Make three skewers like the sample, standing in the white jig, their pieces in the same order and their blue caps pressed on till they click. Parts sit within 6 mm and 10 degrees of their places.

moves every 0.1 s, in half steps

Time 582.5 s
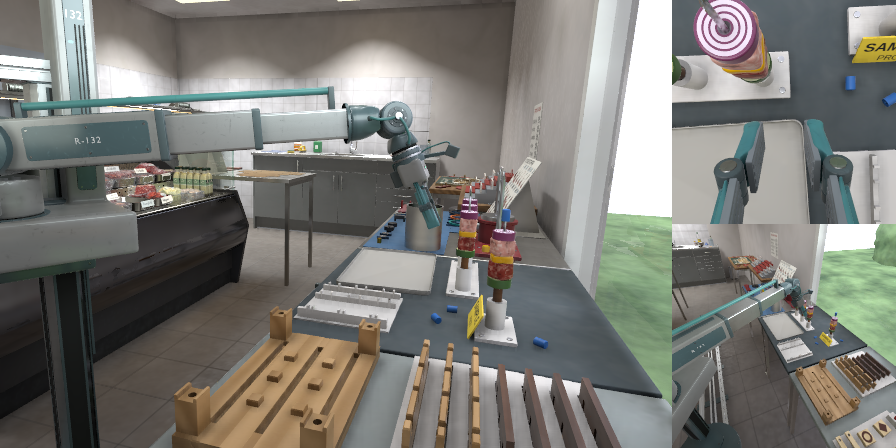C512 R551551489540591488471500404030e503500493

R521592412507500525500
R521592410507500525500
R521590410507502525500
R520586414507502523500
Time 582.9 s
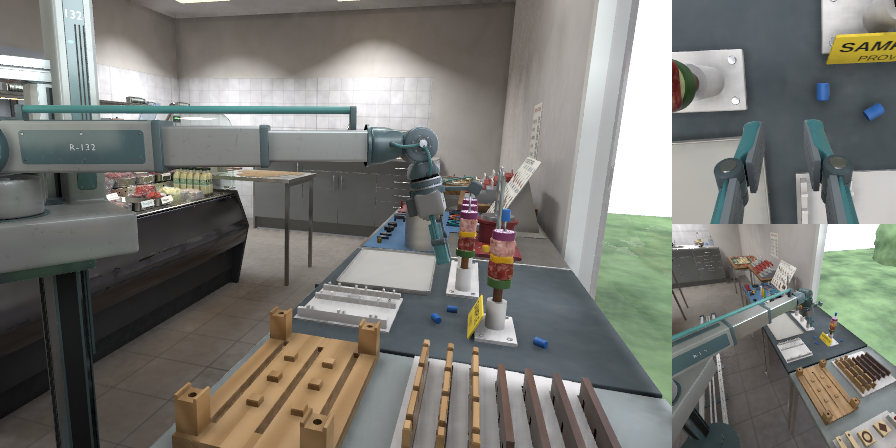C512 R554565476528596492471500404030e513511479

R517578424507500521500
R513562439506500517500
R510546455
R506526475501500506500
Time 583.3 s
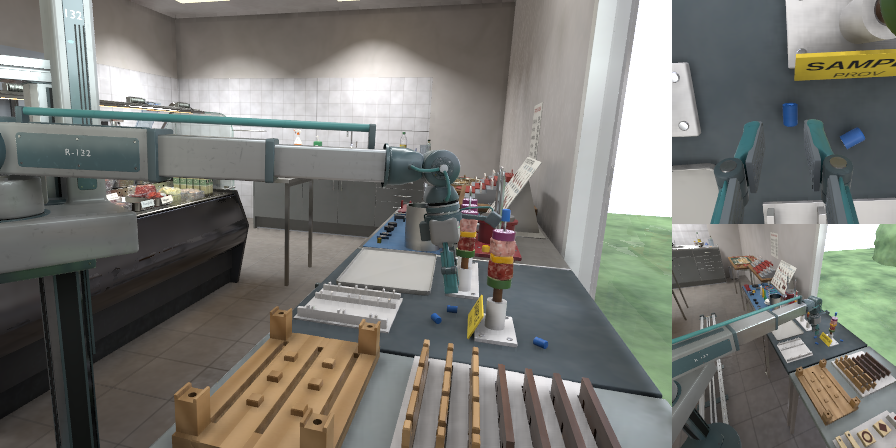C512 R557577464518598495471500404030e521520468

hold
hold
R500502498
hold
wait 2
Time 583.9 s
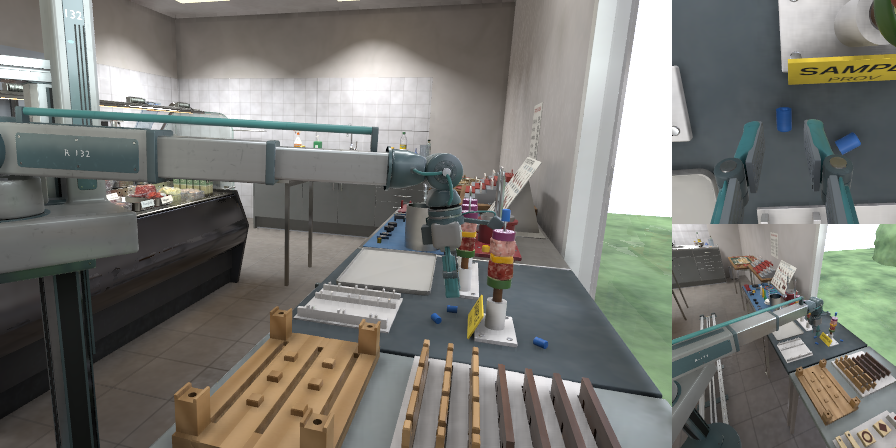C512 R557578463517598495471500404030e522521466

R500520500
R500538500
R502552500
R502548498500502500500
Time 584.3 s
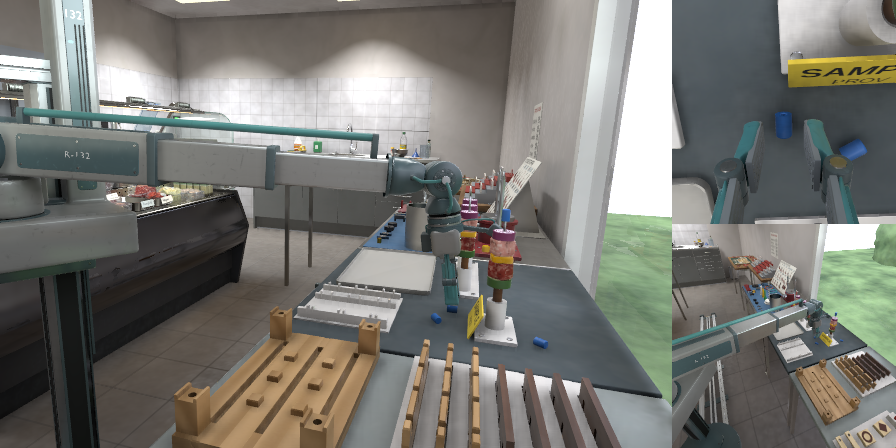C512 R557582463516599495471500404030e522525466

R502532498
hold
R500506500
R500502500500500500470
